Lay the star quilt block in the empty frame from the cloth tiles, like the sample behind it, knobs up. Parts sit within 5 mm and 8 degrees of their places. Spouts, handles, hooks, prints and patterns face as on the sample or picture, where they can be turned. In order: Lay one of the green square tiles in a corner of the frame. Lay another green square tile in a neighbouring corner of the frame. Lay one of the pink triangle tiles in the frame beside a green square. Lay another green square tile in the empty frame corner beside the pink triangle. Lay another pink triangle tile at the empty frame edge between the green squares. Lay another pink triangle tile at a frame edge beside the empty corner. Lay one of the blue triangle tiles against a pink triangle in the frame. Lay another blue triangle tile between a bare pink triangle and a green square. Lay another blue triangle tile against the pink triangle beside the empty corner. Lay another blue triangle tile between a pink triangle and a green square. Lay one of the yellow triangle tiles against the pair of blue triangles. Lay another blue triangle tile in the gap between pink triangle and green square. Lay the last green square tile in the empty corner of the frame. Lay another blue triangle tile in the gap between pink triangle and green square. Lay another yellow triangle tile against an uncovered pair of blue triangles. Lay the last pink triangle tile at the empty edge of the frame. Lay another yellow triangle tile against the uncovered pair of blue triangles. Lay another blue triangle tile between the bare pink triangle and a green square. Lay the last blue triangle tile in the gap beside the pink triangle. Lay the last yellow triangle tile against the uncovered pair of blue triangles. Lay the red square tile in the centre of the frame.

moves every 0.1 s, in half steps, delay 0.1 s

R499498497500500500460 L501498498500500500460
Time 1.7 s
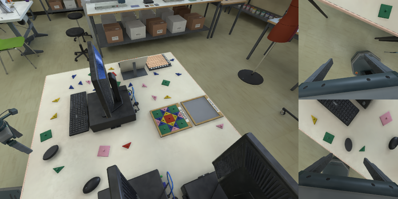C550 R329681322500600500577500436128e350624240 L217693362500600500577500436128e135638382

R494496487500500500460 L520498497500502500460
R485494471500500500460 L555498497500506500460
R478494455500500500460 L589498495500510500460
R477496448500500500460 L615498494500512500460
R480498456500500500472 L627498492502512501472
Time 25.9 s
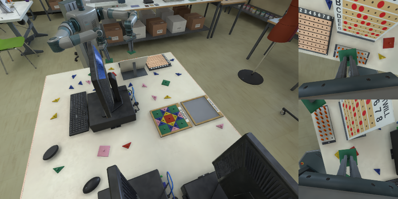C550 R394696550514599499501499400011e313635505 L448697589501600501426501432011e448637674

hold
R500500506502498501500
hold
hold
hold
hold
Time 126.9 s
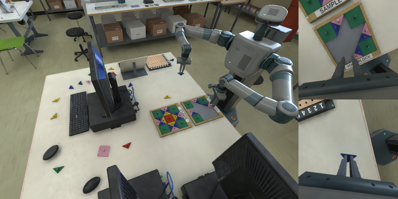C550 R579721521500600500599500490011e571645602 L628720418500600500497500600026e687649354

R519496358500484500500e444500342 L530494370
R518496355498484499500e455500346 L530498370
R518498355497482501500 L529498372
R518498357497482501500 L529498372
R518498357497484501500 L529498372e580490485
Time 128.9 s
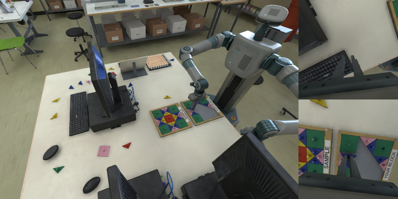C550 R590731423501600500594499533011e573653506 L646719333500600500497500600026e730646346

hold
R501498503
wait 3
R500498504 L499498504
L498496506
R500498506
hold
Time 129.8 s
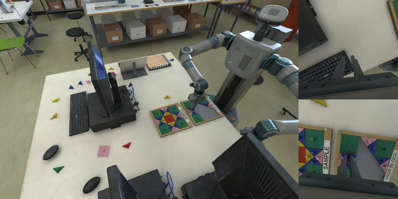C550 R590732423501600500594500534011e573653507 L645719333500600500497500600026e730646346

hold
hold
R499506502
R499514502500498500500
R497518503
R494512504
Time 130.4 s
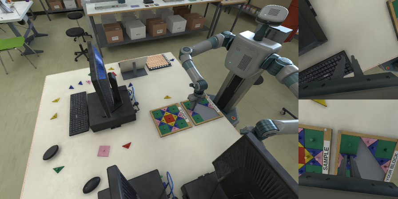C550 R589734424501600500594499534011e573654507 L645719333500600500497500600026e730646346

R494506504500500500500
hold
hold
hold
R499498502500500500510
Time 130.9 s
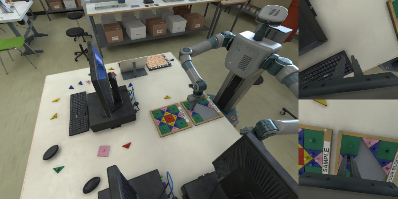C550 R589735424501600500594499534011e573655507 L645719333500600500497500600026e730646346

R499498502500500500506
hold
hold
hold
hold
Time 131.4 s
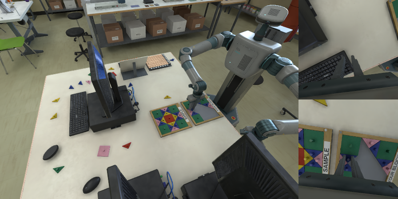C550 R588735424501600500594499534017e573655507 L645719333500600500497500600026e730646346

R501494503
R501472503
R495448507500502500500
R474428524500506500500
R445424543500510500509
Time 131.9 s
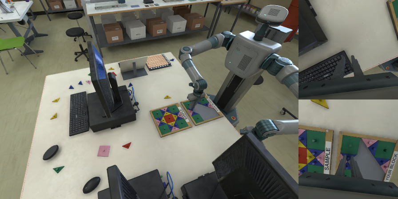C550 R587728425501600500594499533017e572651508 L645719333500600500497500600026e730646346

R418438563500512500500
R404458573500514500500
R397478581500514500500
R394490582500514500500
R392498583500514500500
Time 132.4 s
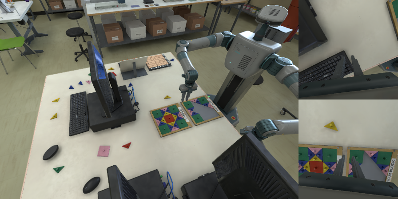C550 R568720439501600500597499524026e565646524 L645719333500600500497500600026e730646346

R394506582500514500500
R395522580499514502500
R400536578501514503500
R412548569501514503500
R427548558502514501500
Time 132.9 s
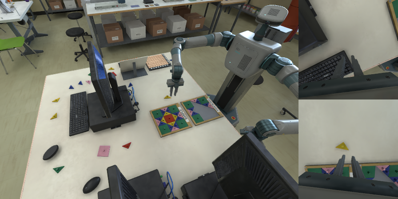C550 R546725455500600500599500514026e562649539 L645719333500600500497500600026e730646346

R454534536
R478516519
R495504507
R500500504499500502500
R501498503
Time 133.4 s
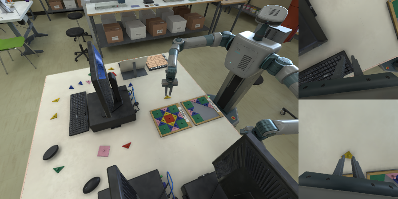C550 R540730459500600501600500510026e562652541 L646719333500600500497500600026e730646346

hold
R501506503
R501522503497500501500
R501534503
R501534503
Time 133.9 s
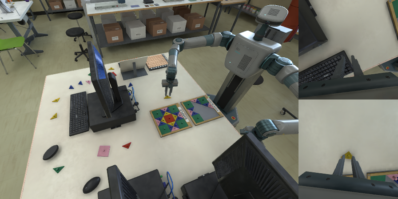C550 R540733460500600500600500510026e562653542 L645719333500600500497500600026e730646346

R501524503
hold
R501504503
hold
R501498503500500500481
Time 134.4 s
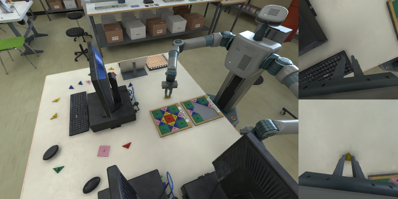C550 R540736460499600499600501510026e562655542 L645719333500600500497500600026e730646346

hold
hold
hold
hold
R501498503500500500496
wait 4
R502476501500498500500
R504454500500492500500
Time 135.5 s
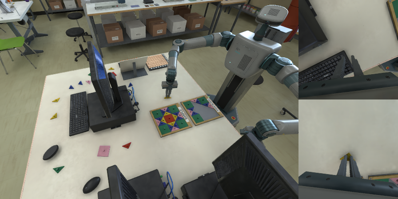C550 R540736460500600500600500510011e562655542 L645719333500600500497500600026e730646346

R514438492500480500500
R524440488500468500500
R536448479500458500500
R545458472500454500500e503474475
R551468468500454500500
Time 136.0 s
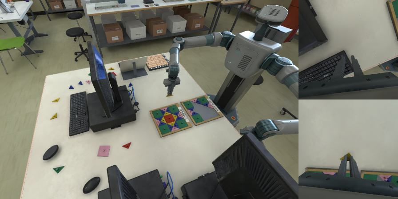C550 R545724456499600500595501532011e562649540 L645719333500600500497500600026e730646346

R554474465500454500500
R556482465501454498500
R556486464501454498500
R556490464498452499500
R557492462498454499500
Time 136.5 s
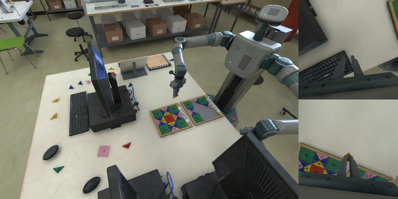C550 R557721448500600500579500562011e563646533 L645719333500600500497500600026e730646346

R557494462498454499500
R557494462500454500500
R559496462500454500500
R556496464500454500500
R558498464500454500500
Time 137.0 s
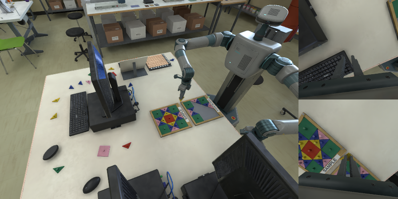C550 R569720440500600499553500585011e565646525 L645719333500600500497500600026e730646346

R558498464500452500500
R559500462500452500500
R557498462500454500500
R557500462500454500500
R556500464498454499500
